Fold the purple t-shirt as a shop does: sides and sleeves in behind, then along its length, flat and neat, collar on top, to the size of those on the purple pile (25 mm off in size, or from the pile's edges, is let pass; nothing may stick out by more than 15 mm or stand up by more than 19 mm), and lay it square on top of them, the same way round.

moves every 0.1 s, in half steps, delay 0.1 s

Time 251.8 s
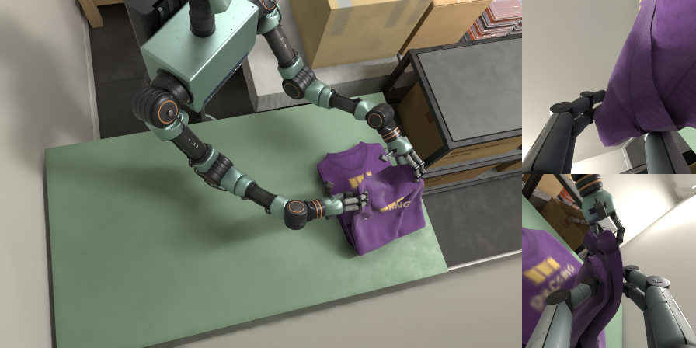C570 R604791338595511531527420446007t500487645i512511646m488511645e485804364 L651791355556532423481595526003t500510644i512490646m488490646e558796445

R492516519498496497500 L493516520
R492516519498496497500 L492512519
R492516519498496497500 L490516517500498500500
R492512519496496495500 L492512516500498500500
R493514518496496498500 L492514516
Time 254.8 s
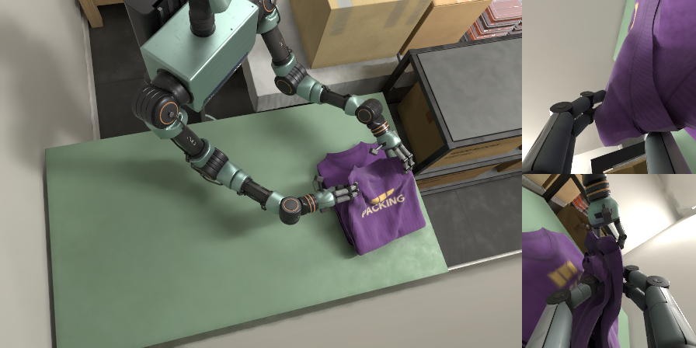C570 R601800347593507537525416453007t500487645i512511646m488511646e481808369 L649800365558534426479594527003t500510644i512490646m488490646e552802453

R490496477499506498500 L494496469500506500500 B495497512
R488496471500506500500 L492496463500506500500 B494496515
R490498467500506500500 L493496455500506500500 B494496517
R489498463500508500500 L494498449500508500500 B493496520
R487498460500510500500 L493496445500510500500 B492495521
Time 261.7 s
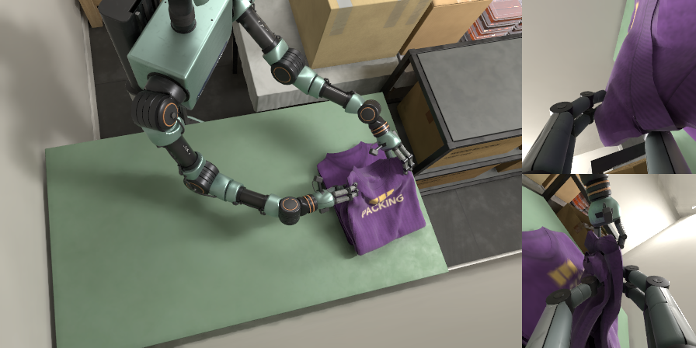C570 R601801347593507537525415453007t500487645i512511646m488511645e474808357 L648800365558535426479594528003t500510644i512490646m488490646e546780450

R495504516498500501500 L494504515502502503500
R495506516496502501500 L493504518504502502500
R492508516 L490508517505502504500
R492508516497500502500 L492508519505502504500
R492508519497500502500 L492508519505502504500
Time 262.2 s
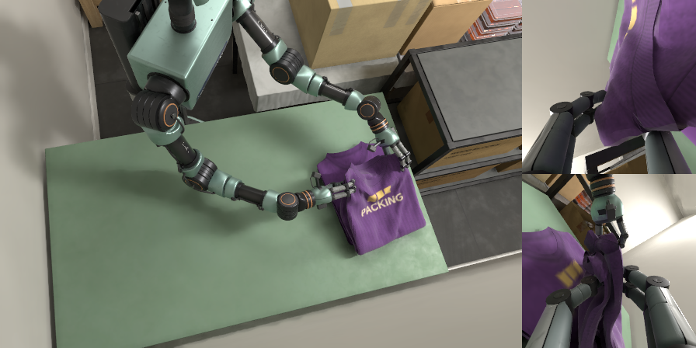C570 R599803351593510536526415455007t500487645i512511646m488511646e472810361 L646803369555540427476592532003t500510644i512490646m488490646e545783452

R493508520497500502500 L492508519505502504500
R492510519494502502500 L490510520504502505500
R492510519494502502500 L490510520504502505500
R490512520495500504500 L491510522505504504500
R490512520495500504500 L493510520505504504500
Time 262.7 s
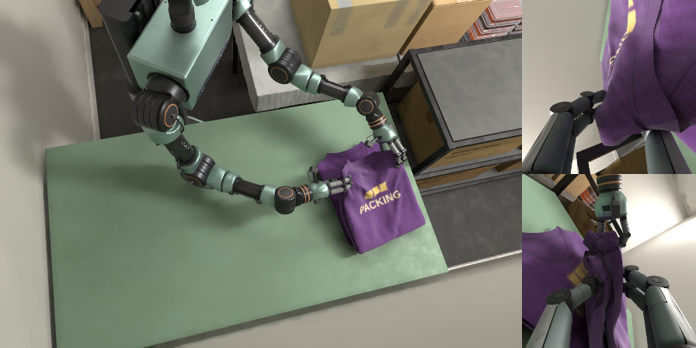C570 R598807356593513535528414458007t500487645i512511646m488511646e470812366 L645806374552545427474589536003t500510644i512490646m488490646e544786454

R492512519494502502500 L492512519505504504500
R492510519494502502500 L490510517505502504500
R490510517494500502500 L490510517504502502500
R490512517494500502500 L492510516504504502500
R492510516494502502500 L492510516504504502500
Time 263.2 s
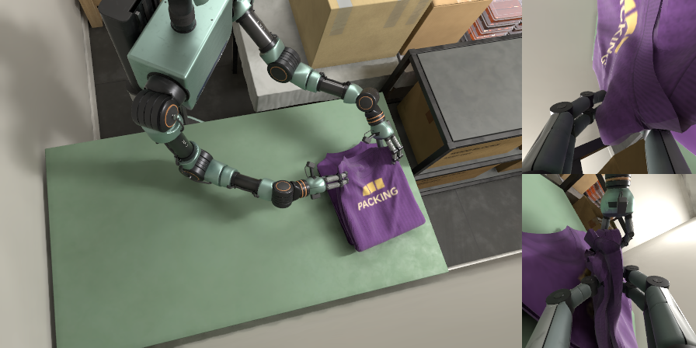C570 R596810360593517533529412462007t500487645i512511646m488511646e469813370 L643810378549549428473587541003t500510644i512490646m488490646e544787456

R494508515497502502500 L494508515504502502500
R492508513497502502500 L494510515502502503500
R494508512497500502500 L494506512502502503500
R494506509496500501500 L494506509504502502500
L496502505503502500500
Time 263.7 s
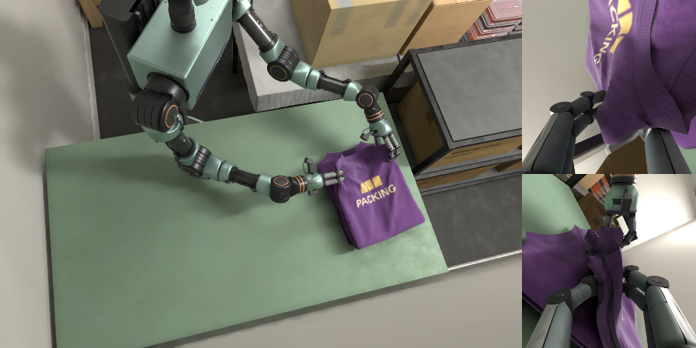C570 R595813363593520531531412465007t500487645i512511646m488511646e467814375 L642813381546552428472585544003t500510644i512490646m488490646e544789458

R497500502498500501500
Lt500494498
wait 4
R496498501
hold
hold
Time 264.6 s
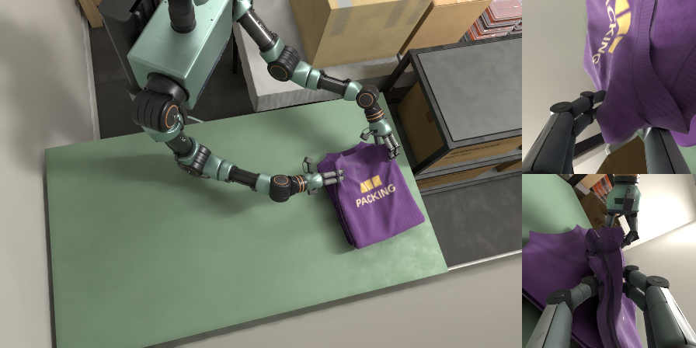C570 R594813364593521531531411466007t500487645i512511646m488511646e467814375 L642813382545553428472585545003t500510644i512490646m488490646e544789459

R498498501
L497498502
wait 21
R496502505497500500500 L496502505
R494506509496500501500 L494506509500502500500
R494508512494500502500 L494510512
R495508514493498500500 L495510514
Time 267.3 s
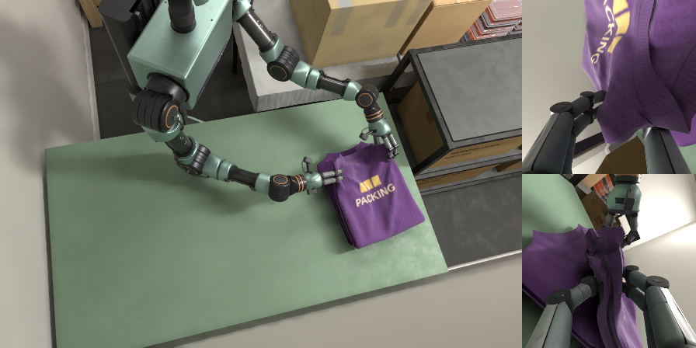C570 R594815364593522531532411467007t500487645i512511646m488511646e466814376 L641814382545553428472585545003t500510644i512490646m488490646e543789459

R495510514493498500500 L494514512500502500500
R496512511493498500500 L493514510
R496512508490498500500 L494514509
R495512506490498500500 L496512508497502500500
R495510506490498500500 L496512505
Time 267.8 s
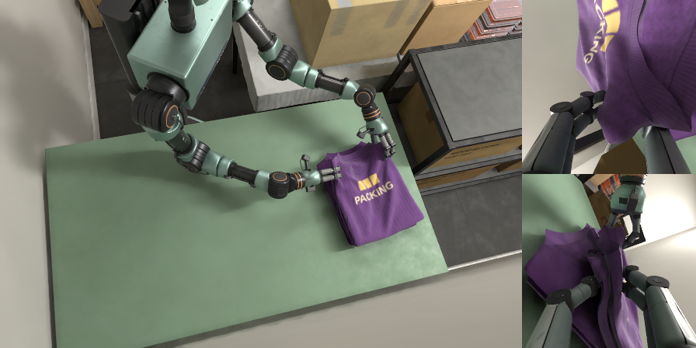C570 R593818367592524530533409474007t500487645i512511646m488511646e466814379 L640818385544553428472585545003t500510644i512490646m488490646e543791461

R496510505490498497500 L496512505499502498500
R498510504490496497500 L496510505499502498500
R498508504492496499500 L496510505496500498500
R498506504492498499500 L496508505496500498500
R497508502493498498500t500506498m500495499 L497508502498500497500
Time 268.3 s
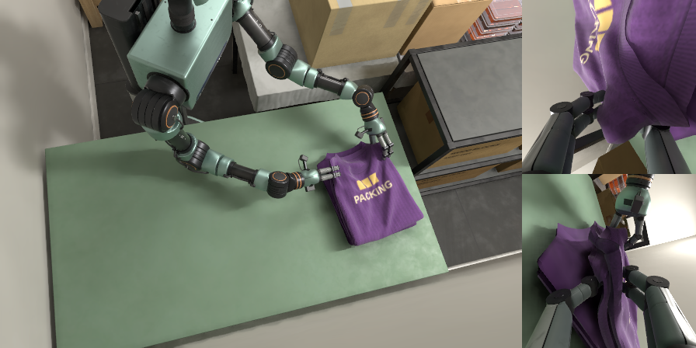C570 R593821368592526531532407483007t500487645i512511646m488512646e465814380 L640822386544551426474586544003t500510644i512490646m488490646e542792463

R498508501493498498500t500507497 L498506501
R498510501493498498500 L497504500497500500500
Ri500494498m500494498 L498502501497502500500
hold
L500500500
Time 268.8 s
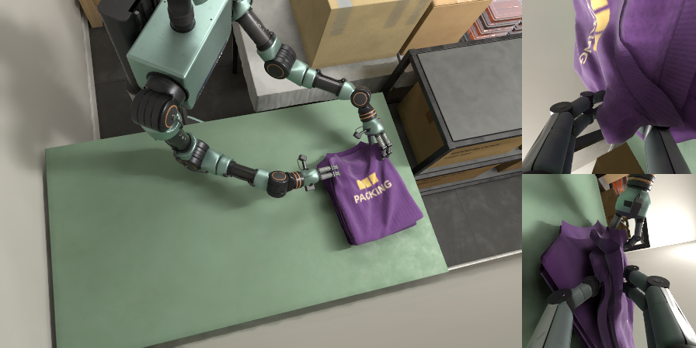C570 R592821369592526530531406488006t500488645i512512646m488512646e465814381 L640823387544548424475588542003t500510644i512490646m488490646e542793464

hold
hold
hold
hold
hold
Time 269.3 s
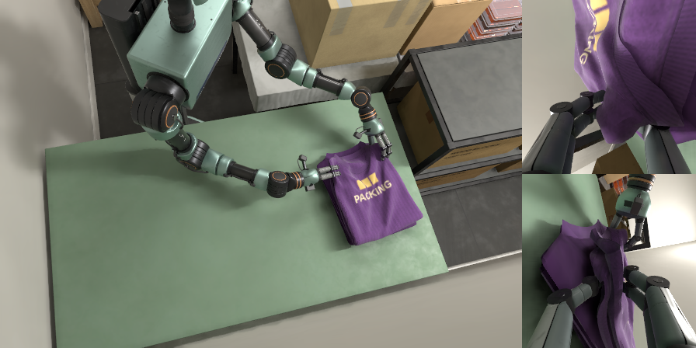C570 R592822369592526530531406489006t500488645i512512646m488512646e465814381 L640823386544548424475587542003t500510644i512490646m488490646e542793464

hold
R497496500 L497490500
R497490500t500504498i500496499m500496499 L497484500t500497498i500503498m500503499
R497486500499500498500t500498500i500502500m500502500 L498486497t500503500i500497500m500497500
R498488501496500498500t500495501i500505501m500505501 L499490498499500498500t500506501i500495501m500495501
R498490501496498498500t500491501i500510501m500510501 L499492498t500512501i500489501m500489501
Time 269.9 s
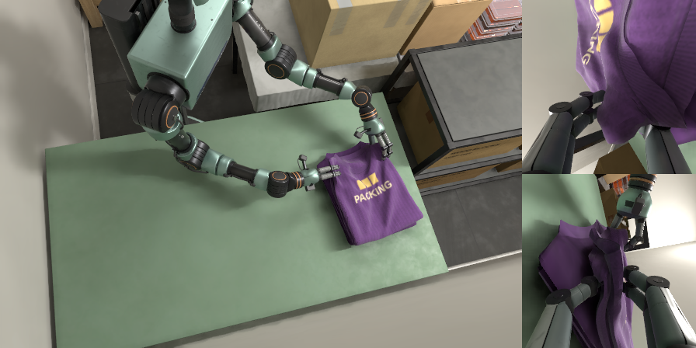C570 R592820368592526530530405490011t500485645i512514646m488514646e465814381 L640821386544548424476588542008t500513644i512487646m488488646e542793463

R497490500496498498500t500494500i500506500m500506500 L500494500496500498500t500508501i500494501m500493501
R499490498496498498500t500490500i500509500m500509500 L499494498t500510500i500491500m500490500
R497492500496500498500t500497500i500503500m500503500 L499494498t500503500i500497500m500496500
R497492500496500498500t500493500i500507500m500507500 L499492498499500498500t500507500i500492500m500492500
R497494502496498498500t500497500i500504500m500504500 L499492498t500504500i500496500m500496500
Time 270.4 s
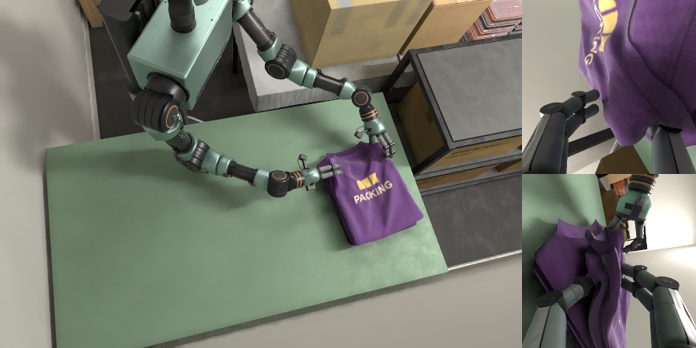C570 R592818368592526530529405493030t500475646i512523647m488523647e465814381 L640820385544546423477589540029t500524645i512478647m488477646e542793463

R498492501496498498500t500494500i500507500m500507500 L499492498499500498500t500507500i500492500m500493500
R498492501494498499500t500497500i500503500m500503500 L499492498496500498500t500503500i500496500m500497500
R497494500494498499500t500496500i500505500m500505500 L499494498t500505500i500495500m500495500
R496494501496500498500i500503500 L498496501
R493496500496500498500 L496494505499500498500
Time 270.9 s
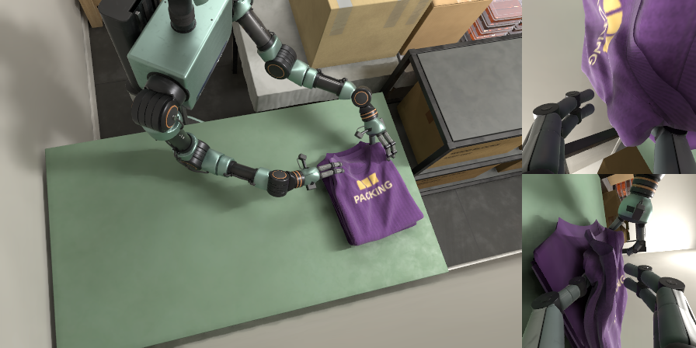C570 R592817368592526530528404498044t500469646i512530647m488530647e465814380 L641819385545544422478590538043t500531645i512470647m488470647e542793463

R492500499 L493496510
R488502497 L492500513497500500500
R488500497499498498500 L491500514497500500500
R488500497 L491498514498500497500
R485502496497500500500 L490498517
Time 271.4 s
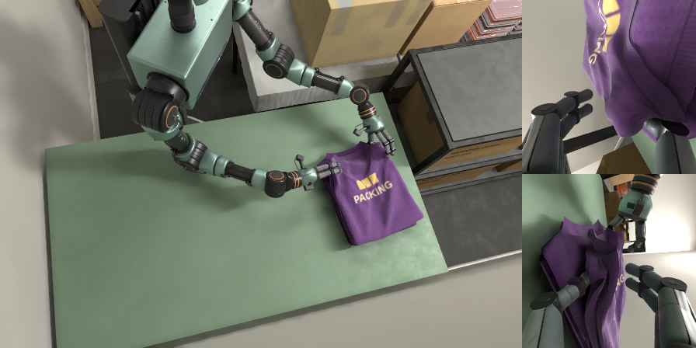C570 R590818368592526531527404500046t500468646i512531647m488531647e463815380 L639819388545542422479591536045t500532645i512469647m488469647e540796466

R482502496496500498500 L490498517499500498500
R483500498496500498500 L490498520497500500500
R483500498496500498500 L490498520
R482500496494500499500 L490500520
R481498495494500499500 L490498520
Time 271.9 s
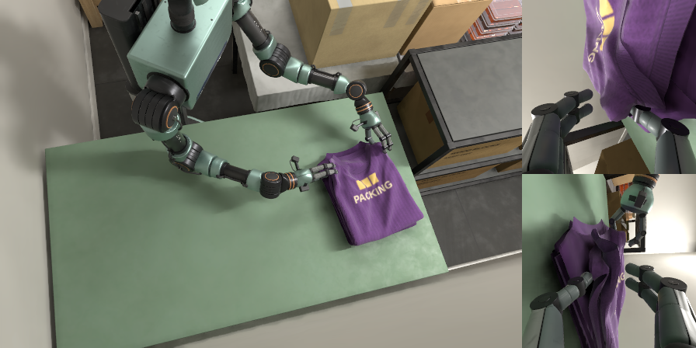C570 R585819366592526530526404504046t500468646i512531647m488531647e459816379 L637819393546541421479591535045t500532645i512469647m488469647e537799470

R481498495493502498500 L490498523
R480500497 L491498524
R480500497496502498500 L491498524
R481498495 L491498522
R481498495499502498500 L491498522
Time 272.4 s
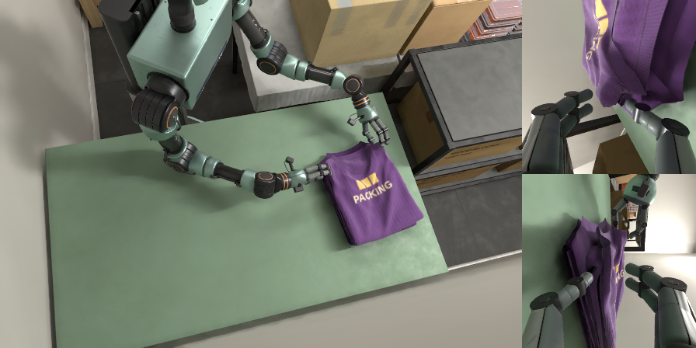C570 R581819365593526527525403507046t500468646i512531647m488531647e455816379 L635819398546541421479591535045t500532645i512469647m488469647e535802473

R481498495 L493500523
R482496496500502500500 L491498522
R481496495500504500500 L491496522
R481496495500504500500 L491496522
R484496495500504500500 L491494522
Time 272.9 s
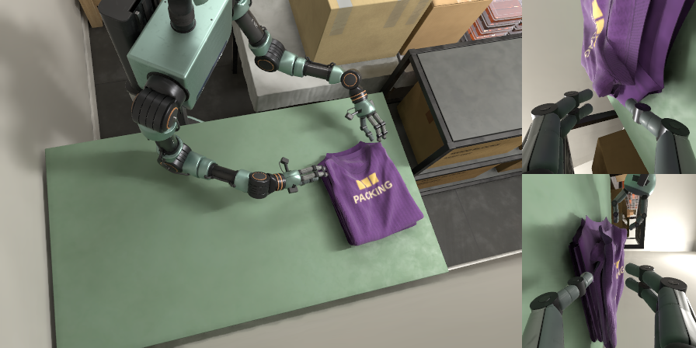C570 R576818363593526525525403507046t500468646i512531647m488531647e449816378 L633819404546541421479591535045t500532645i512469647m488469647e533804479

R484494495500504500500 L492492519
R485494496500504500500 L492492516
R485494496500504500500 L492492516
R486496495500504500500 L492492516
R486494495499504498500 L494492515
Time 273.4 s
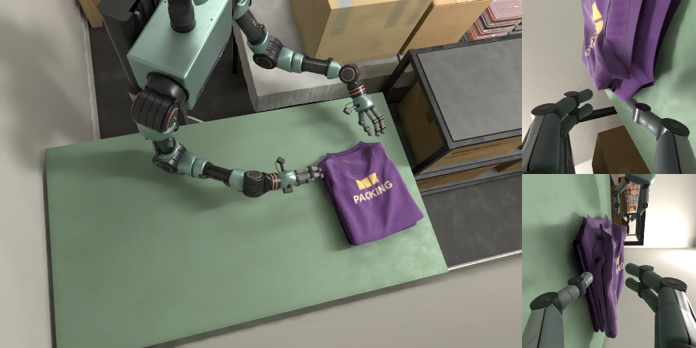C570 R573817362594526522525403506046t500468646i512531647m488531647e445816379 L632818409546541421479591535045t500532645i512469647m488469647e531805483

R489494496500504500500 L494492512
R490496497500504500500 L494492509
R494496499
L497496502
hold
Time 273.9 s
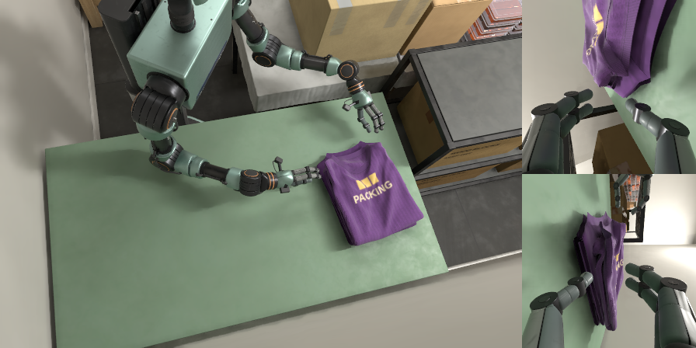C570 R571817361595526519525403505046t500468646i512531647m488531647e443816379 L631817411546541421479591535045t500532645i512469647m488469647e531806484

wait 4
L499498498
hold
hold
hold
R496498498506502501500t500499500i500501500m500501500 L496496501498498504500t500501500i500499500m500499500
R495496494511504502500t500497500i500503500m500502500 L493496500494496509500t500503500i500497500m500497500
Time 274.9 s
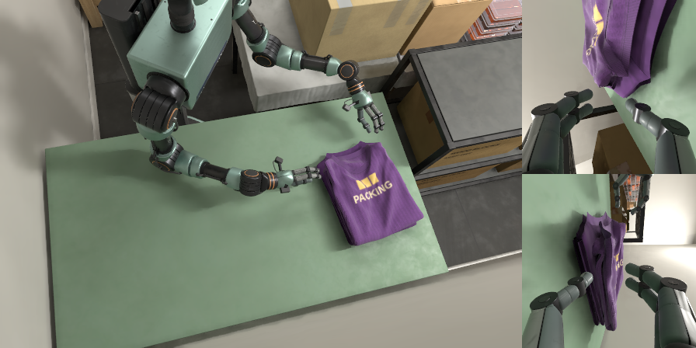C570 R571817361595526519526403504046t500468646i512531647m488531647e443816379 L631817411546541421478591535046t500532645i512469647m488469647e531806484

R496496491514504502500 L492494499492496513500
R497496492515504504500t500497500i500503500m500503500 L492494499492496513500t500503500i500496500m500497500
R496496491518504504500 L492494499492494513500
R497494490520504503500t500497500i500503500m500504500 L490494500492494516500t500503500i500497500m500497500
R496496488520504503500 L489492498490494517500
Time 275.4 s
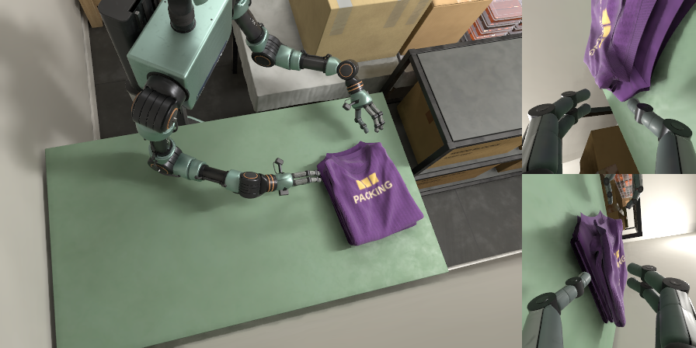C570 R570816359595525519528405488052t500465646i512534647m488534647e442816375 L629816410544541420465590527053t500536645i512465647m488466647e530806485

R496496488521506504500t500496500i500504500m500503500 L490492500490494517500t500504500i500496500m500496500
R494496489522506503500m500503500 L489494498490494520500
R494494489524506502500t500496500i500504500m500503500 L487492500490494520500t500504500i500496500m500496500
R495494486525506503500t500497500m500504500 L487492500489492521500i500497500
R495494486526506505500t500496500i500504500m500504500 L487492500489492521500t500504500i500496500m500496500
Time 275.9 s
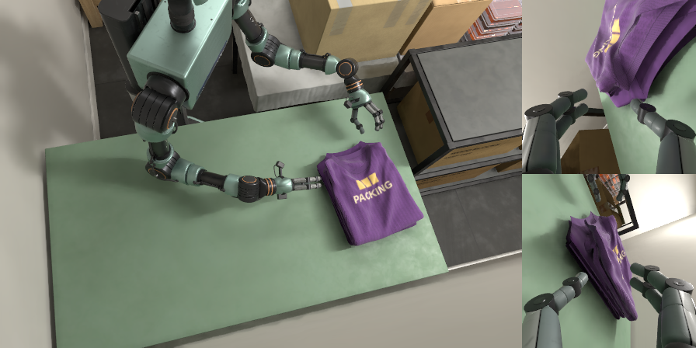C570 R569815355595524520530410467062t500460646i512539647m488539647e440816370 L626814410542542419448584516062t500540645i512461647m488461647e529807485

R494494485526506505500t500496500i500504500m500504500 L489492498489494521500m500496500
R494494485526506505500i500504500m500504500 L489492498487494522500t500504500i500496500m500496500
R496494485526506505500t500496500i500504500m500504500 L487492500488492524500t500504500i500496500m500496500
R496494485526508505500t500496500i500504500m500504500 L486492498488492524500t500504500i500496500m500496500
R494494485528508504500t500496500i500504500m500504500 L486490498488492524500t500504500i500496500m500496500
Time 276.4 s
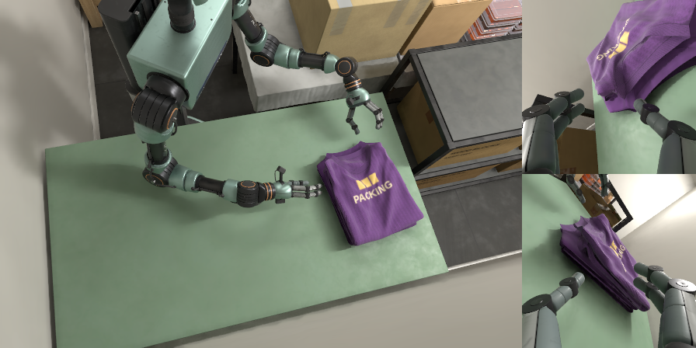C570 R569814351595524520531423444072t500455646i512544647m488544647e439815364 L624813409538541417430572504072t500545645i512456647m488456647e529807486

R494494485528506504500t500496500i500504500m500504500 L486492498487492522500t500504500i500496500m500496500
R495496486528506504500t500496500i500504500m500504500 L487492500487492522500t500504500i500496500m500496500
R496494485528508504500t500496500i500504500m500504500 L487492500488492524500i500496500m500496500
R495494484528508507500t500496500i500504500m500504500 L487490500488492524500t500504500i500496500m500496500
R494494485526506505500t500497500i500504500m500504500 L487492500488492524500
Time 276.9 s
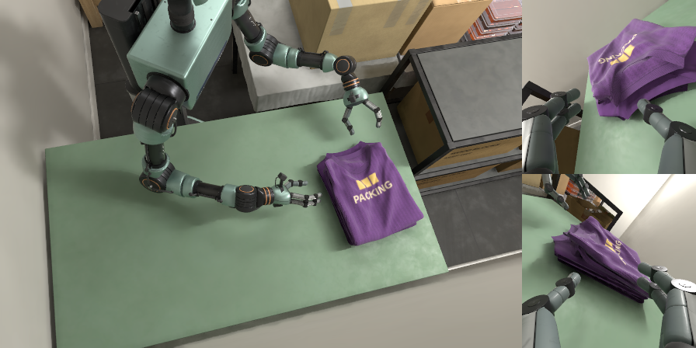C570 R568813347595523520530441425083t500449646i512549647m488549647e437813359 L620811409536540416417555491082t500550645i512450647m488451647e528808486

R495494486528506504500t500496500i500504500m500504500 L486492498487492522500t500504500i500496500m500496500
R495496486526506505500 L486492498487492522500
R495494486526506505500t500496500i500504500m500504500 L487492500487492522500t500504500i500496500m500495500
R495494486525508503500 L487492500489494521500m500497500
R495494486525508503500t500496500i500504500m500504500 L487492500489494521500t500504500i500496500m500496500
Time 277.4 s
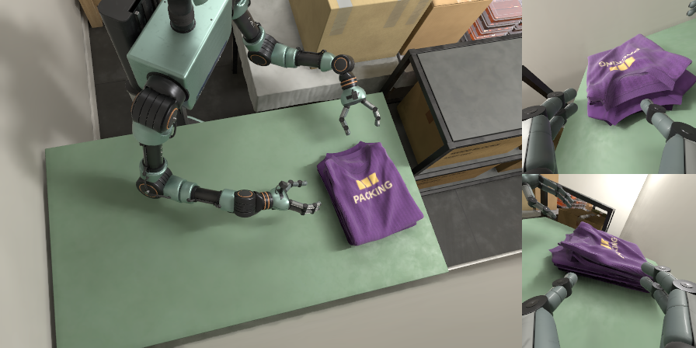C570 R566812343596522520527463411093t500444646i512554647m488555647e435811354 L617809408533538414408534480092t500555645i512446647m488445647e526808487

R496494488524506505500i500503500 L490492500490494520500
R496494488522504503500t500496500i500504500m500504500 L490494500490494520500t500504500i500496500m500496500
R496494488521506504500 L490494500489494518500
R496496491521506504500t500497500i500504500m500504500 L490494500490494517500t500504500i500496500m500496500
R496496491520504503500t500497500i500504500m500503500 L490494500492494516500
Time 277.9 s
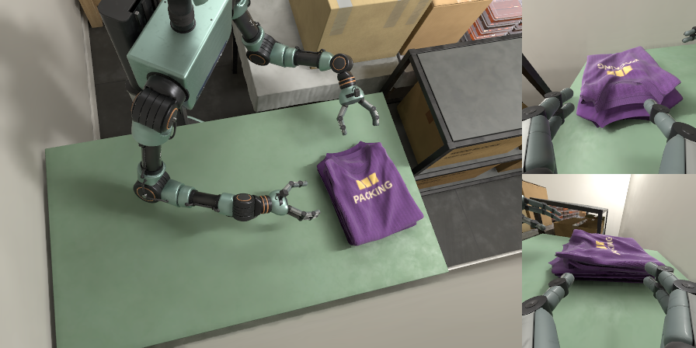C570 R566811340596522519523482404101t500440646i512559647m488559647e434810350 L615808408532536412405517473101t500560645i512442647m488442647e526809488

R496496491517504502500m500503499 L490494500492494516500t500503500i500497500m500497500
R496494491517504502500t500497499i500503499m500503499 L492494499492494513500t500503500i500497499m500497500
R497496492515504504500 L493494500492496513500
R498496494512504503500 L493494500494496512500
Rt500499500m500501500 Li500499500
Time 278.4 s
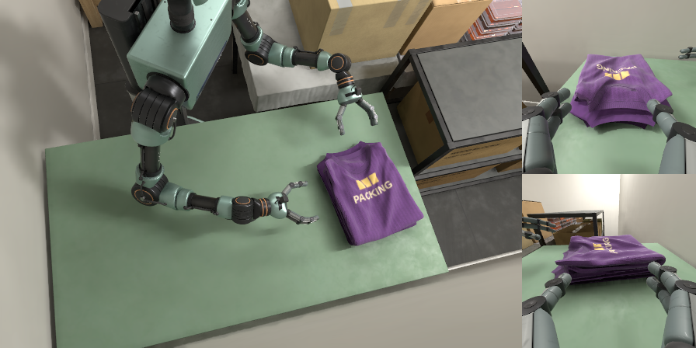C570 R565811337596521519520498402109t500436645i512563646m488562646e433808347 L613807408531535412405502467109t500564645i512438646m488438647e524809488

R497496500502500499500 L497498500498500501500
R497498500502500499500
L498498501
R500498503 L498496501m500499500
R506490505500500503500 L500492500
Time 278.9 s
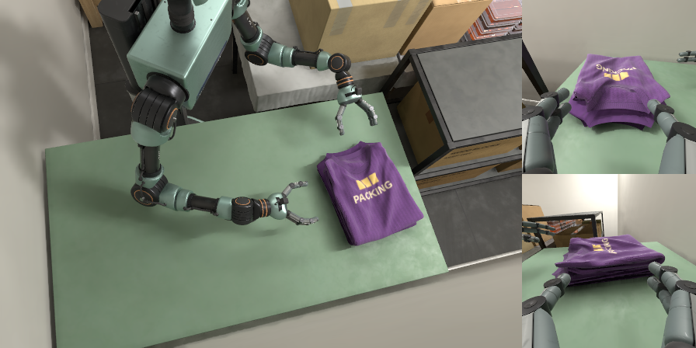C570 R565810337596521519520500402110t500436645i512563646m488563646e433808347 L613807408531534411406500467110t500564645i512437647m488437647e524810488

R515482506498500504500t500499500i500501500m500501500 L502488499503500500500t500501500i500499500
R520476507498498507500 L504484495
R523476507498498507500t500499500i500502500m500501500 L504480495503500500500t500502500i500498500m500499500
R526472508498498507500t500499500 L504480495t500501500i500499500
R527468509497498510500t500499500m500502500 L505478494503500500500t500501500i500498500m500498500
